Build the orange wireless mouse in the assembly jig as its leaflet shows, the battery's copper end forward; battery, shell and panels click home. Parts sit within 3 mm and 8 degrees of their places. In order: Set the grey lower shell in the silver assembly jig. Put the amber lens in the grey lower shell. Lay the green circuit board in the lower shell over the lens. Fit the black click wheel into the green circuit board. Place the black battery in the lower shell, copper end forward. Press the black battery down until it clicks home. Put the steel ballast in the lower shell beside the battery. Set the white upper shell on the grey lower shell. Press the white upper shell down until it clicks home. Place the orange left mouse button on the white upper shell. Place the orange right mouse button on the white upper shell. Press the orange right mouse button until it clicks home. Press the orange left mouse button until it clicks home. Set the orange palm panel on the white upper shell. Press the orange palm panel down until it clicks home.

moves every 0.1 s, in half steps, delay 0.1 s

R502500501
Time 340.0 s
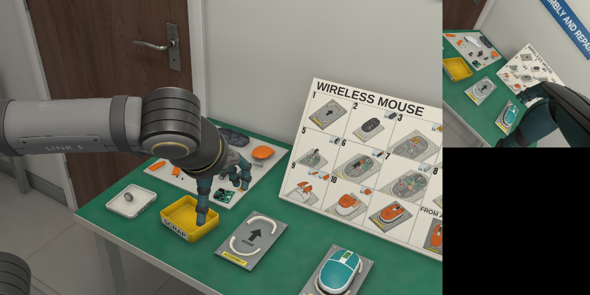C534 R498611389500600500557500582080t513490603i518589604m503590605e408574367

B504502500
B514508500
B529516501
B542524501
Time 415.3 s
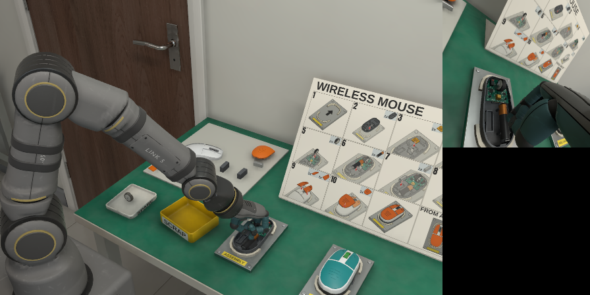C534 R513678438501600501597499526000t518537568i515539604m505536563e435577414

R496494499
R496476499i499501500
R497460501i499502501
R500450500i500501501
R500460500
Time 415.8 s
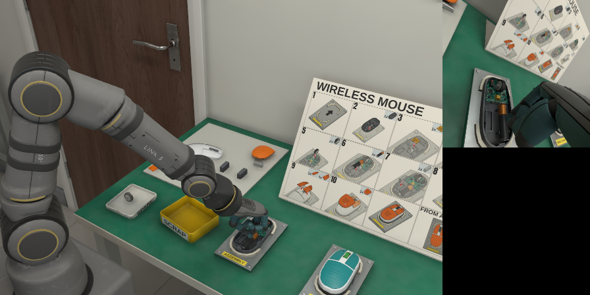C534 R513675438500600500597500526000t518537568i514540605m505536563e431576414

hold
hold
hold
hold
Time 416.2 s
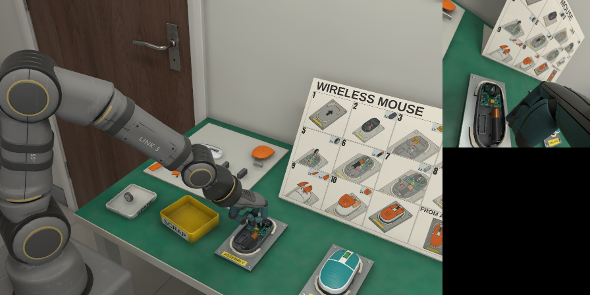C534 R512671438500600500597500526000t518537568i515539604m505536563e429575413

hold
Rt499501501i499503501
Rt499499512i498514503
Rt497486531i497531504
Rt496462535i499543500
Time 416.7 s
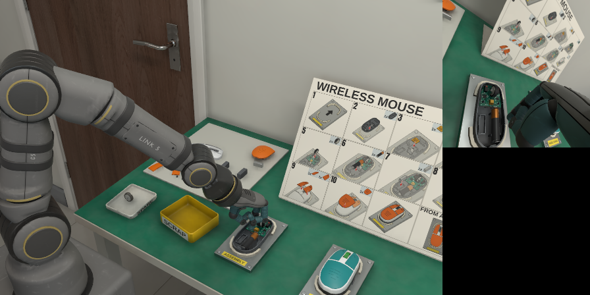C534 R512671438500600500597500526000t517536580i513549607m505536563e429575413

Rt496457525i500540497
Rt498463508
Rt499481498
hold
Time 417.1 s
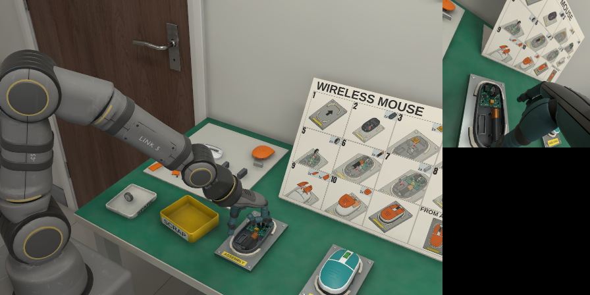C534 R512671438500600500597500526057t513493604i513588604m505536563e429575413

hold
R502502523500508500500t500507500i500495501
R502504547500518500500t500511497i500490499
R503506582499530502500t500515491i500488495
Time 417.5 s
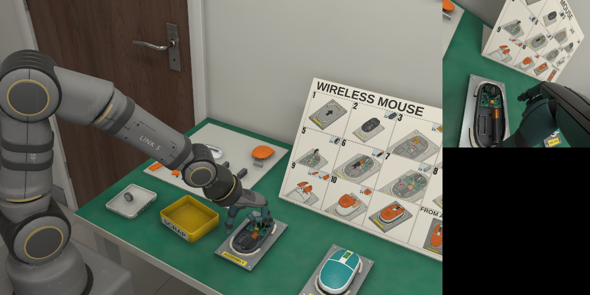C534 R512672440500600500597500523051t513496603i513584606m505536563e429575415

R506506605500540500500t500513487i500489490
R509506627498546499500t500511489i500490487
R511504640499550497500t500509494i500490491
R515504650499550497500t499503498i500492495
